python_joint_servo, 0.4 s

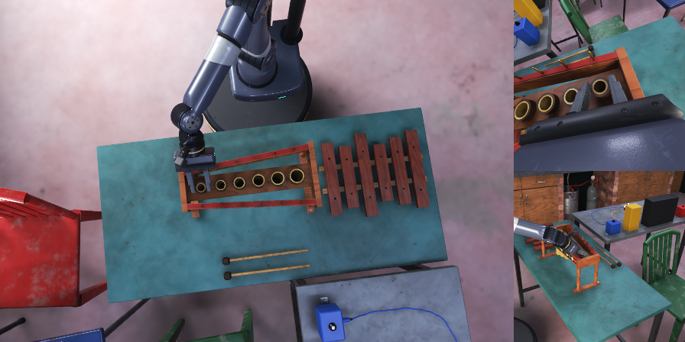R joints 38 11 91 45 42 -61, 523 -226 208, 79 -1 -62, -2 -100 -1, 35. Torso joints 286. Base. Camera 614 -73 1306, -11 2 -99, 12 99 0
arm.servo_j([0.662, 0.194, 1.580, 0.779, 0.738, -1.059])
arm.gripper.move(0.035)
torso.move(0.286)
base.move(0.000, 0.000, 0.000)

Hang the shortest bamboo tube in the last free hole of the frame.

arm.servo_j([0.661, 0.198, 1.589, 0.786, 0.729, -1.069])
arm.gripper.move(0.000)
